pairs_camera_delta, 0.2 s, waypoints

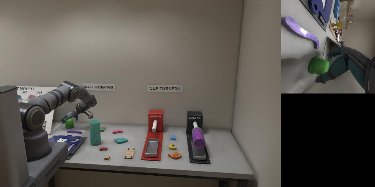R -456 177 1559, -34 57 75, -86 13 -50, 72, tips 13 -3 104, 18 82 105, 3 81 105. Base. Camera 613, -1 -97 -25

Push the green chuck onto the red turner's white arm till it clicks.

position x=-6 y=+10 z=+15 rotation rx=+0.2 ry=+0.2 rz=+0.0 grip=+1 index index_x=+0 index_y=+0 index_z=+0 middle middle_x=+0 middle_y=+0 middle_z=+0 | base forward=+0 left=+0 turn_left=+0.0
